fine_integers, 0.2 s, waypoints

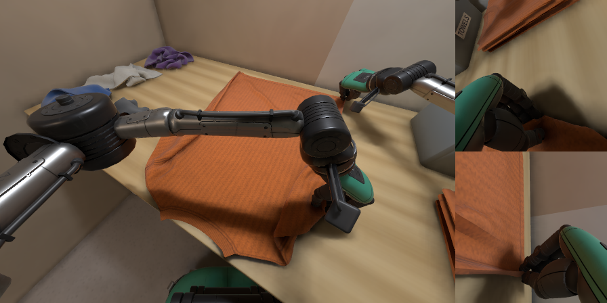R 730 -451 24, 39 -45 -80, 87 48 15, 0, tips 14 43 124, 22 52 126, 5 44 124, -13 47 121, -27 49 109. L 328 -210 17, 2 3 -100, 20 98 3, 11, tips 15 -31 125, 21 -58 126, 4 -57 126, -12 -60 122, -28 -62 109. Base. Head 0 34. Camera 213 0 346, 62 0 -78, 0 -100 0
73043,-45056,2441,13348,21416,-2526,0,1437,4279,12376,2238,5202,12620,498,4373,12354,-1270,4659,12121,-2723,4899,10941,32773,-21042,1749,3117,31061,471,1145,1451,-3098,12518,2078,-5775,12579,383,-5712,12592,-1209,-5999,12170,-2800,-6209,10921,0,0,0,-7,6014

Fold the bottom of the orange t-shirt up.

73062,-45086,2426,13351,21416,-2524,0,2134,8312,9802,1793,2487,11173,511,3584,11848,-1267,4643,12113,-2757,4935,10939,32895,-20855,1505,3120,31083,449,0,1542,-3846,12418,2077,-5167,12519,383,-5109,12531,-1209,-5498,12170,-2750,-5708,10921,-3,-21,2,-14,6012
